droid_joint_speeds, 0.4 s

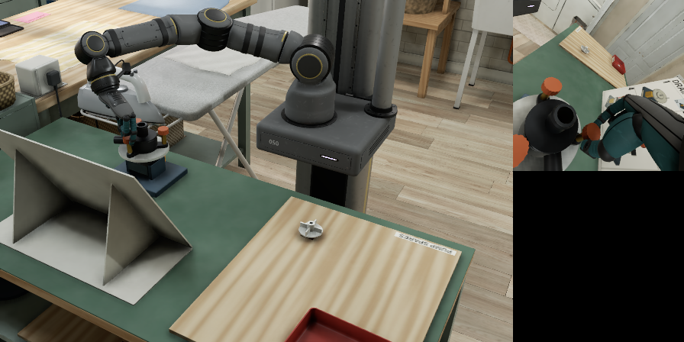R joints 74 74 78 54 -34 90 -90, 466 -280 135, 0 -1 -100, 39 92 -1, 14, tips 15 22 104, 14 59 106, 5 38 52. Torso joints 575. Base. Camera 1377 569 811, -74 -41 -53, -49 87 1

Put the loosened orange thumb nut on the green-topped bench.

[0.66, -0.74, -0.22, 1.34, -0.05, -1.68, 1.95, 0.79, -0.002, -0.004, 0.000, 0.000, 0.000, 0.000, 0.000, -0.001, 0.012, 0.002, 0.000, 0.000, 0.000]
